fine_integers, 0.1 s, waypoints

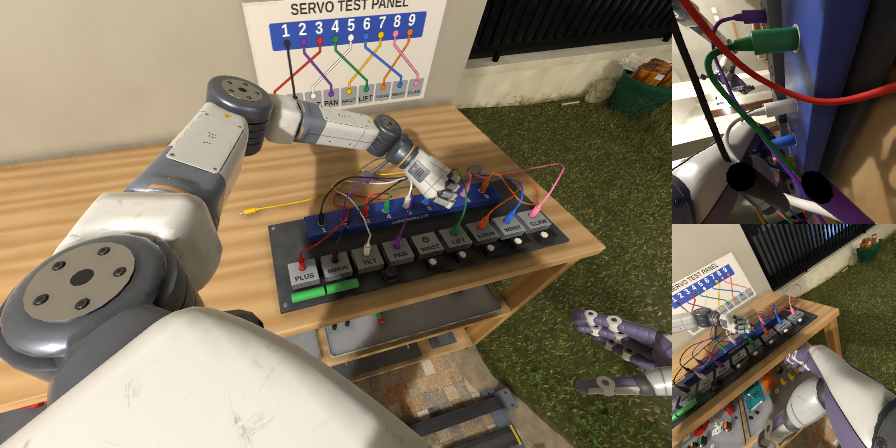R 426 -143 106, -21 82 -53, 98 15 -15, 96, tips 15 -12 123, 21 106 124, 4 106 125, -13 107 122, -28 104 102. L 667 154 44, 67 -50 -55, 60 80 -1, 2, tips 17 -34 106, 19 -59 107, 7 -43 69, -10 -41 59, -22 -40 54. Base. Head 40 50. Camera 109 49 522, 49 41 -77, 64 -77 0
42556,-14290,10639,-15036,-16144,-6628,9600,1498,-1206,12306,2108,10566,12423,397,10634,12532,-1252,10670,12162,-2812,10438,10222,66707,15448,4365,6777,20630,-3767,188,1746,-3432,10599,1873,-5905,10700,659,-4335,6900,-965,-4149,5947,-2164,-4015,5422,0,0,0,6965,8742

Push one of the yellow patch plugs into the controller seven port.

42534,-14274,10616,-15063,-16187,-6562,9600,1492,-1200,12307,2112,10562,12425,393,10631,12533,-1256,10666,12164,-2814,10434,10224,66625,15539,4120,6787,20628,-3768,1307,1747,-2713,10648,1713,-6539,10741,659,-4361,7365,-967,-3994,6493,-2167,-3989,5615,22,-14,0,6938,8727
